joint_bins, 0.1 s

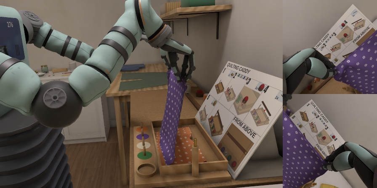R joints 54 17 -21 93 57 -116 69, 579 -84 287, 6 0 -100, 99 13 6, 0, tips 13 32 106, 19 43 106, 3 44 107. L joints 54 22 -24 94 59 -118 80, 582 118 285, 7 0 -100, -100 -4 -7, 0, tips 13 -33 105, 18 -43 106, 4 -40 105. Torso joints 332. Base. Camera 449 -675 424, 2 96 -29, 100 -4 -7

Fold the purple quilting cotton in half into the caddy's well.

127 129 124 121 117 147 120 0 128 129 128 128 127 128 128 128 128 127 129 123 121 117 146 121 0 128 128 128 128 128 128 128 128 128 128 128 128 128
